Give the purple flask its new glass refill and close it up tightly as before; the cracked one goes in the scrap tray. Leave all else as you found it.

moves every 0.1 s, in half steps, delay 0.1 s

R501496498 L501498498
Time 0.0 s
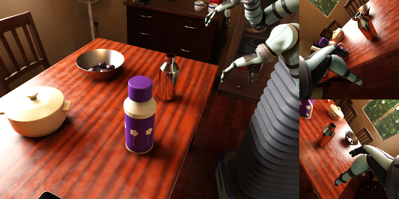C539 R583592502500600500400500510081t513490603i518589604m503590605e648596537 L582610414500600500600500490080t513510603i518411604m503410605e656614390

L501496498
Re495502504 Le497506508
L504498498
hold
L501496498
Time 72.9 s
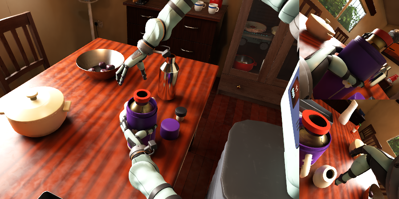C539 R488615419499600500407499464081t513491604i518588605m504588605e559520436 L497639388542497591591500458080t513513602i519403598m504403600e537620280

R513434456500520500500
R510456456500516500500 Li498517505m501517502
R513468456498516499500t500503501i500497500e501468477
R516474451499516497500t500508502i500496501m500497500e504478486
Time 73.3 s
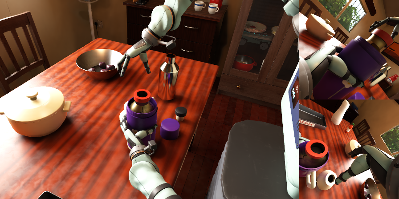C539 R491602410499600500402499479081t513492604i518585606m504586605e560504427 L497639388542497591591500458080t513513602i519403598m504402600e537620280

R520482444501518498500t500501500i500500499m500498500e502484487
R520488434500518500500t500503500i500497500m500495500e497496493
R519506431498518499500t500501499m500495500e488520507
R519528438498520499500t500503499i500496500m500495500e476546515
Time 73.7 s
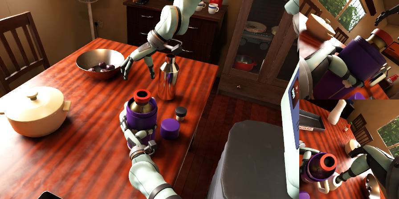C539 R495599397500600501400500492072t513497605i518581606m504582605e561500425 L497639388542497591591500458080t513513602i518403598m504402600e537620280

R514530457499516502500t500503500e475544512
R506514480t500507501i500496500m500497500e487524506
Rt500501500i500499500m500499500e496508502
Rt500507500i500497500m500498500
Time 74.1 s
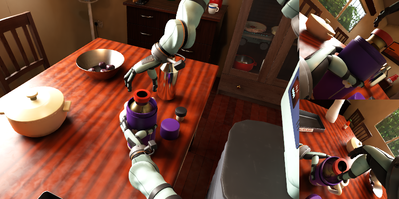C539 R498604389500600500400500501063t513502605i518577606m504578605e557507427 L497639388542497591591500458080t513513602i518403598m504402600e537620280

Rt500498499i500501500m500501500
R503498499
Rm500501500
R501504498t500498500
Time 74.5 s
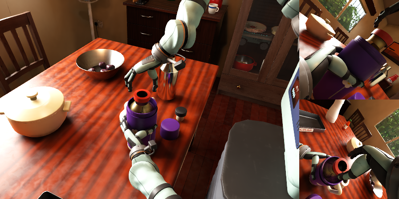C539 R498604389500600500400500501064t513502604i518577606m504578605e557508427 L497639388542497591591500458080t513513602i518403598m504402600e537620280

R501516498
R503524499t500506500i500497500m500495500
R503526499t500506500
R501518498i500497500m500495500
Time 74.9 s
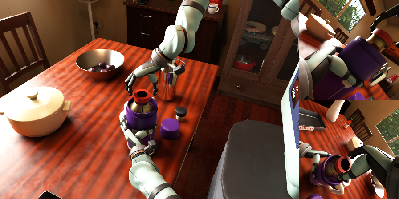C539 R498609390500600500400500501061t513503604i518576606m504576605e556511428 L497639388542497591591500458080t513513602i518403598m504402600e537620280

R501508498t500505500i500497500m500495500
Rt500505500i500497500m500495500
Rt500505500i500497500m500495500
Rt500499500i500496500m499500500
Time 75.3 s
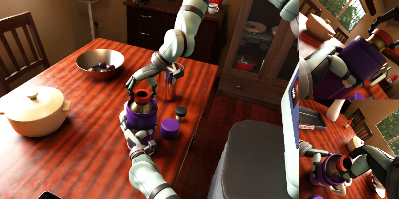C539 R498611390500600500400500501051t513508604i518573606m504571605e555514429 L497639388542497591591500458080t513513602i518403598m504402600e537620280

Rt500499500
Rt500502500i500501500m500499500
Rt500509500i500498500m500497500
Rt500513499i500495499m500496499
Rt500513499i500493500m500495499
Rt501513499i500492500m500494499
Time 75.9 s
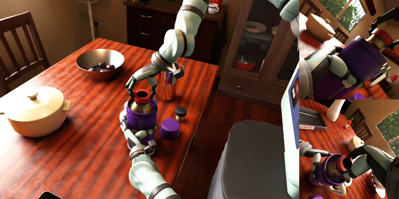C539 R498611390500600500400500501049t513510605i518572605m503571605e555514429 L497639388542497591591500458080t513513602i518403598m504402600e537620280

hold
hold
R503480499
R505462503
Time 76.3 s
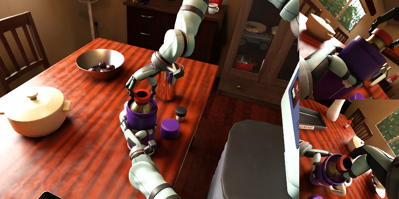C539 R498611390500600500400500501048t513510605i518571606m503570605e555514429 L497639388542497591591500458080t513513602i518403598m504402600e537620280

R513452528501508498500e539472517
R520450557501516498500e567490544 Lt499466504i499517505m499517503
R529466579500518500500e580514560
R536488591500518500500e581526559
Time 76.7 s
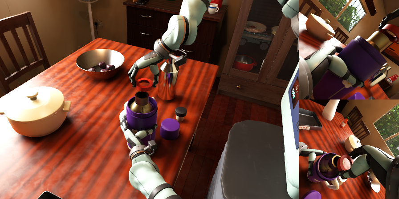C539 R500602396500600500400500507048t513510605i518571606m503570605e564509434 L497639388542497591591500458080t513513602i518403598m504402600e537620280

R536504594500518500500e577532551
R535516593500520500500e564532538
R530534585501522498500e543530526
R527554575501522498500e523536520
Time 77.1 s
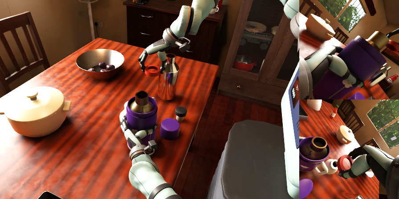C539 R507602417500600499402500521048t513510605i518571606m503570605e581515445 L497639388542497591591500458080t513513602i518403598m504402600e537620280

R522570560502522501500e509544518
R518582548502520501500
R514590533500518500500
R511592524500518500500
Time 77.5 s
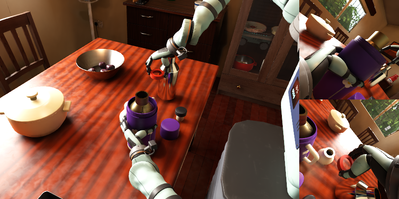C539 R512618431500600500407501536048t513510605i518571606m503570605e584525449 L497639388542497591591500458080t513513602i519403598m504402600e537620280

R507596514502516501500
R504598505502514501500e466576497
R502598501500514500500e459574490
R501598498500514500500
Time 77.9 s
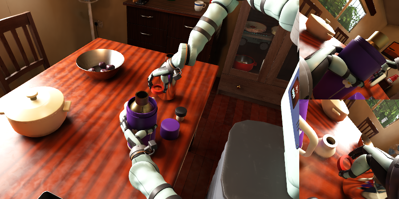C539 R514640435501600500412501548048t513510605i518571606m503570605e578541450 L497639388542497591591500458080t513513602i519403598m504402600e537620280

R502596497502514501500
R499584497502512501500
R499560497
R501536496e487530487
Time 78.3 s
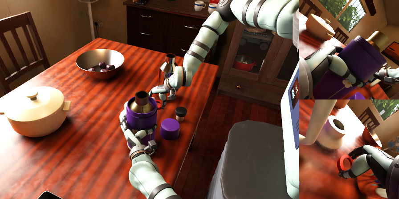C539 R514661436501600500417501556048t513510605i518571606m503570605e572559447 L497639388542497591591500458080t514513602i519403598m504402600e537620279

R501522496
R501514498
hold
hold
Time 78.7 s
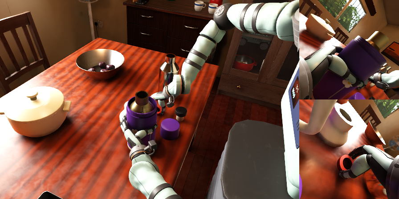C539 R514668436501600500418501557048t513510605i518571606m503570605e571564445 L497639388542497591591500458080t513513602i519403598m504402600e537620280

hold
R501500498t500507500i500496500m500497500
Rt500501500i500501500m500500501
Rt500499500m500501500
Rt500499500i500502500m500502500
Rt500498500i500502500m500503500
R501496498t500498500i500504500m500504500
R501480498t500490500i500511500m500510500
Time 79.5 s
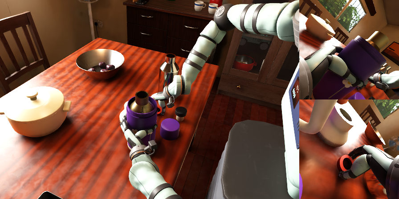C539 R514668435500600500418500557052t513507605i518572606m503571605e571564445 L497639388542497591591500458080t513513602i519403598m504402600e537620280

R500458500i500511500m500510500
R500428500500494500500t500494500i500505500m501506500 Lt498466503m501517502
R501404498500488500500i500498500m501501500e517422518
R501396496500486500500e521414516
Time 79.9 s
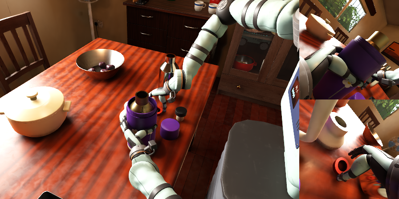C539 R514659436500600500417500555071t513498605i518583606m503581605e573558447 L497639388542497591591500458080t514513602i519403598m504402600e537620280

R499396497500486500500e526416512
R499396494498486499500e524418507
R498394489498486499500 Le497500501
R497396483501484498500
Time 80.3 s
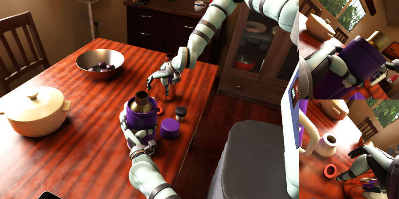C539 R513637435500600500411500546069t513498605i518580606m504580605e578539450 L497639388542497591591500458080t514513601i519403598m504402600e537620279

R492396476501484498500
R487404465500482500500e522448493
R484408456500482500500t500501500m500499500e517460492
R479420441498480499500t500502500e499462487
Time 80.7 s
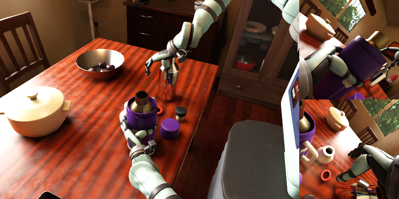C539 R512615430500600500406500535069t513498605i518580606m504580605e584524449 L497639388542497591591500458080t513513602i519403598m504402600e537620280

R475434426498478499500t500506501i500497500m500497500e479462481
R470452415500478500500t500502500i500498500e458470477
R467470409500480500500t500502500i500499500m500499500e443480474
R468486404500482500500t500498499m500499500e432488469
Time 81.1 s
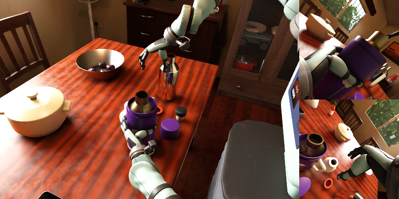C539 R507601415500600500402500519063t513502605i518578606m504578605e581516445 L497639388542497591591500458080t513513602i519403598m504402600e537620280

R468500404500484500500
R469518412499484502500t500503500i500497500m500497500 Lt499465503
R475532426499484502500t500502500m500498500
R487524458499488502500t500504500i500499500
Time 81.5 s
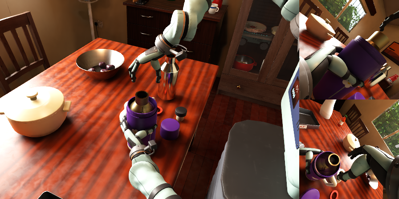C539 R499602395500600501400500506063t513501605i518577606m504577605e565516438 L497639388542497591591500458080t513513602i519403598m504402600e537620280

R497508486t499500500
Rt500502500i500500499m500499500
Rt500499500m499500500
hold
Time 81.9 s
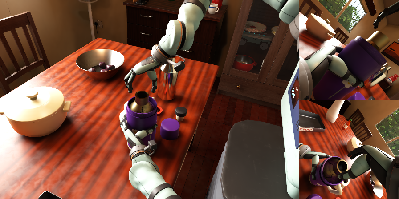C539 R497605389500600500400500501059t513504605i518576606m504575605e561519436 L497639388542497591591500458080t513513602i519403598m504402600e537620280

Rm500501500
R503500499
R503512499
R503524499t500502500i500495501m500497500
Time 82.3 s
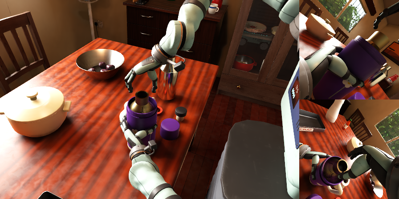C539 R498606390500600500400500501060t513504605i518576605m503576605e561520437 L497639388542497591591500458080t513513602i519403598m504402600e537620280

R502530501t500504500i500493501m500495500
R502530501i500494500m500495500
R501518498t500504500i500496500m500495500
Rt500504500i500496500m500495500
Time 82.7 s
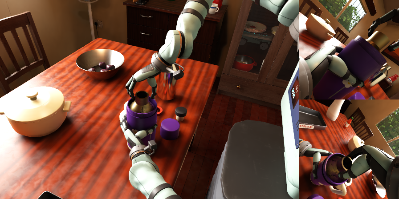C539 R498613390500600500400500501051t513507605i518569605m504571605e559525437 L497639388542497591591500458080t514513602i519403598m504402600e537620280

Ri500495500m500495500
Rt500504500i500495500m500495500
Rt500504500i500495500m500495500
Rt500504500i500494500m500495500
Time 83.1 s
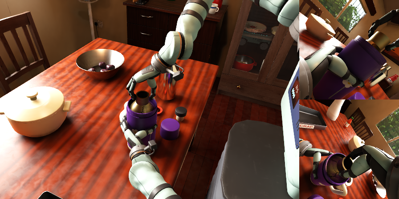C539 R498613390500600500400500501042t513511605i518564606m504565605e559526437 L497639388542497591591500458080t514513602i519403598m504402600e537620280

Rt500499500i500500499m500495500
Rt500501500i500498500m500499500
Rt500509499i500494499m500499499
Rt501517497i499490498m500497498
Rt501515498m500496499
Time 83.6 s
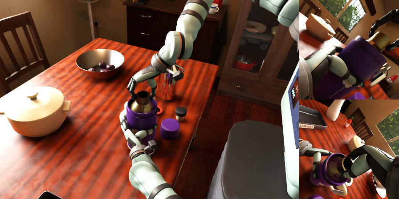C539 R498613390500600500400500501039t513511605i518563606m504563605e559526437 L497639388542497591591500458080t514513602i519403598m504402600e537620280

Rt501515498i499489498m500494499
hold
Rt501515498e506514509
Rt501516497i500489498e514540522 Lt500465503m499517502
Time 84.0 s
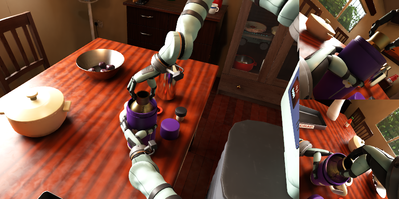C539 R498613390500600500400500501037t513512605i518562605m503562605e559526437 L497639388542497591591500458080t514513602i519403598m504402600e537620280

Rt501517497e521554526
Re522560524
R503480499t501518497i499488498e521538519
R503438499i499488497m500494498e519484508
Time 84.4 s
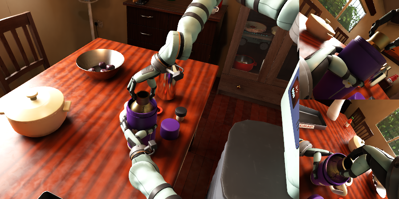C539 R498613390500600500400500501037t513512605i518562605m503562605e563536442 L497639388542497591591500458080t514513602i519403598m504402600e537620280

R501400498t501519496i499487497e519442501 Le501494506
R501384496t501520496i499486497m500493498
R502386497
R501386498
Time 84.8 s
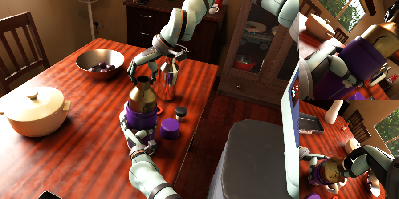C539 R498595390500600500400500501037t513513605i518562605m503562605e568527444 L498639388542497591591500458080t514513602i519403598m504402600e537620280

R499386497
R499388497
R498396496501498498500
R493418488501492498500
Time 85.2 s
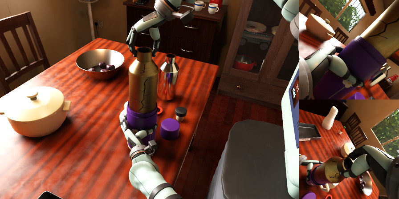C539 R498571390500600500400500501037t513513605i517562606m503562605e574514442 L498639388542497591591500458080t514513602i519403598m504402600e537620280

R487444477500488500500
R474470459500486500500
R461490443500486500500
R452498427500488500500
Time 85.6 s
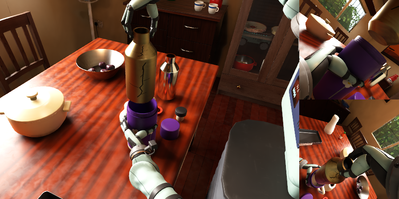C539 R495558385500600500400500493037t513513605i517562606m503562605e571509438 L498639388542497591591500458080t514513602i519403598m504402600e537620280

R448498415499488502500
R447496407499488502500
R449496404501488503500
R455496401501486503500e434500425
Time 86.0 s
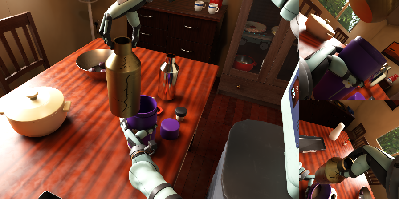C539 R483558368501600500401501483037t513513605i517562606m503562605e556510427 L497639388542497591591500458080t514513602i519403598m504402600e537620280

R461496400499486502500e443500424
R466496396499488502500
R472498395499488502500
R478504396499486502500
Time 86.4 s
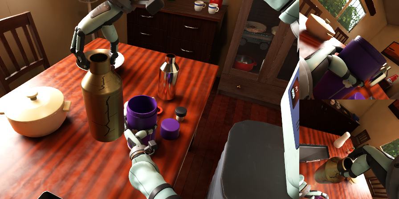C539 R474558345501600500404501473037t513513605i517562606m503562605e543510410 L497639388542497591591500458080t514513602i519403598m504402600e537620280

R482514397499484502500
R485532399499484502500
R487552407501482503500
R489572423501482503500
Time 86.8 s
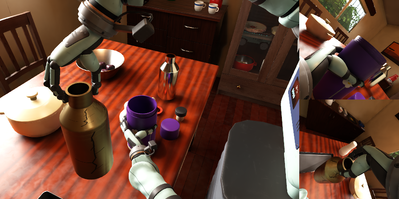C539 R470563323501600500407501462037t513513605i517562606m503562605e534515392 L497639388542497591591500458080t514513602i519403598m504402600e537620280

R490588438499484502500 Lt498465503i498517505m501516502
R495596453499484502500
R498602463499486502500
R498604470499488502500e488574468
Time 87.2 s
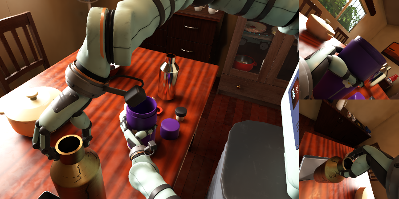C539 R467581308501600501413501451037t513513605i517562606m503562605e528528381 L497639388542497591591500458080t514513602i518403598m504402600e537620280

R498588467499490502500e495558463
R497546457e500532450
R496510459e503514452
R499496476e501506469
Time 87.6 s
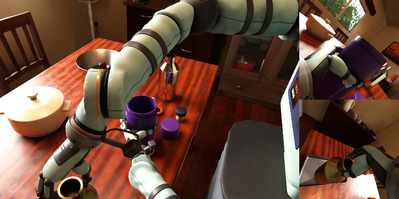C539 R466600300501600501417501445037t513513605i517562606m503562605e527540371 L497639388542497591591500458080t513513602i518403598m504402600e537620280

Re499502490
hold
hold
hold
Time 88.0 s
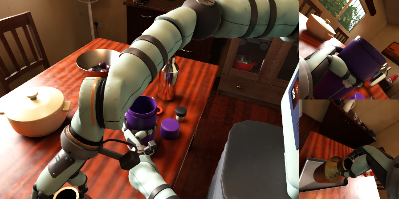C539 R466600296500600500417501445037t513513605i517562606m503562605e528541368 L497639388542497591591500458080t513513602i518403598m504402600e537620280

Rt500520496m501493498
hold
hold
R503496502
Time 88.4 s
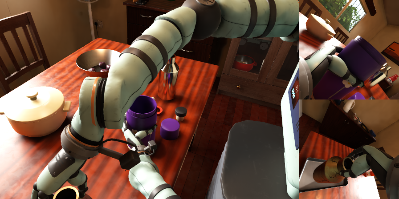C539 R466600296500600500417500445037t512513605i517562606m503562605e528541368 L497639388542497591591500458080t513513602i518403598m504402600e537620280

R504496505
hold
hold
hold
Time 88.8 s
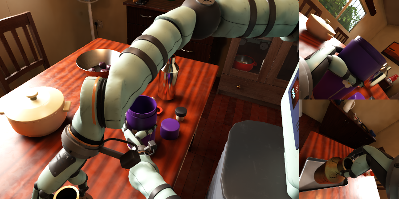C539 R466600297500600500417500445037t512513604i517562606m503562605e528541368 L497639388542497591591500458080t513513602i518403598m504402600e537620280

R503516499
R503538499
R503548499
R503546499
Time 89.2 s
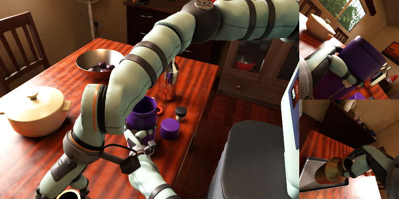C539 R466604296500600500417500445037t512513604i517562606m503562605e528544368 L497639388542497591591500458080t513513602i518403598m504402600e537620280

R503532499
R502520501
R503514502
R503510502
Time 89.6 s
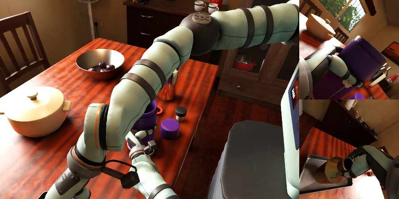C539 R466613296500600500417500445037t512513604i517562606m503562605e528549366 L497639388542497591591500458080t513513602i518403598m504402600e537620280

R504504501t502520496
R504498501
hold
hold
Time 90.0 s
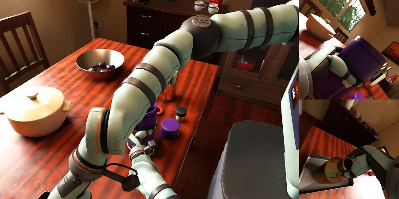C539 R466615296500600500417500445037t511513604i517562606m503562605e528551366 L497639388542497591591500458080t513513602i518403598m504402600e537620280

R502494501
hold
hold
hold
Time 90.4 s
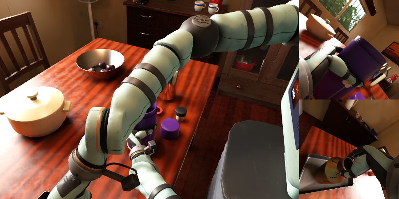C539 R466615296500600500417500445037t512513605i517562606m503562605e528551366 L497639388542497591591500458080t513513602i518403598m504402600e537620280

hold
R504500501t502513498i500491498m500496499
Rt500503500i500498500m500499500
R503500502t500499500i500501500m500501500
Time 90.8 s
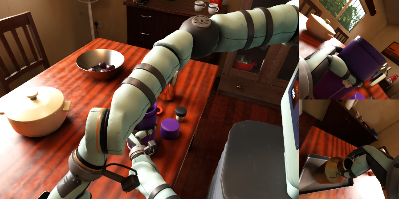C539 R466615296500600500417500445037t512512604i518562606m503562605e528551366 L497639388542497591591500458080t513513602i518403598m504402600e537620280

Rt500499500i500502500m500502500 Lt499465503i499517505m499517502
Rt500499500i500502500m500502500
R503494499500498500500t500498500i500503500m500503500
R503474499t500494500i500508500m500508500
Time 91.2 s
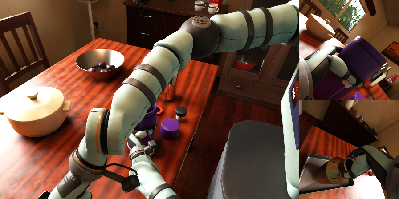C539 R466615296500600500417500445041t512510605i518564606m503564605e528551366 L497639388542497591591500458080t513513602i518403598m504402600e537620280

R506452506500500500500t501490500i500513500m500513500
R514442533500506500500t501492500
R523446563500512500500
R533466584500512500500
